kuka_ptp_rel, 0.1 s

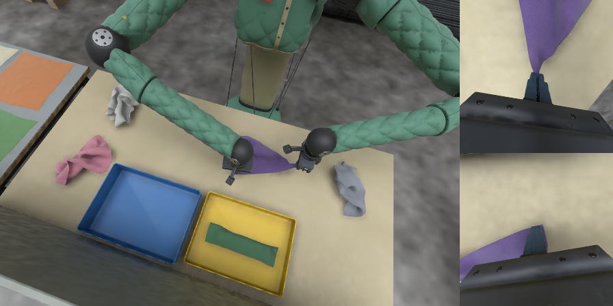R joints 85 22 -108 100 81 -72 -110, 709 50 14, 0 -1 -100, 18 -98 1, 0. L joints 73 61 -90 123 74 -82 -28, 617 283 64, 0 0 -100, -100 1 0, 2. Torso joints 717. Base. Camera 988 84 847, -39 -9 -92, -31 95 4

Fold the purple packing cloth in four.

R: PTP_REL {A1 -0.05, A2 -0.24, A3 0.10, A4 -0.47, A5 0.12, A6 -0.04, A7 -0.26}
R: GRIP(0.7)
L: GRIP(0.0)
